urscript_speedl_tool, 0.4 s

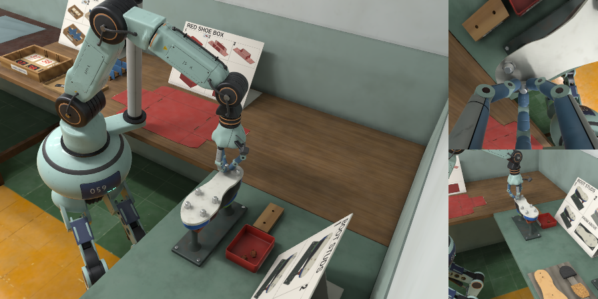R 44 741 910, 0 100 -1, -100 0 6, 11, tips 0 -13 147, 12 7 147, -12 7 146. Camera 915, 3 60 80, 100 -5 0

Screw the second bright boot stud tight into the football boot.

speedl(in_tool([0.002, -0.002, -0.003, 0.00, 0.02, -0.43]), a=5)
rq_move(226)
set_thumb([0.000, -0.040, 0.016])
set_index([0.046, 0.025, 0.021])
set_middle([-0.040, 0.027, 0.022])
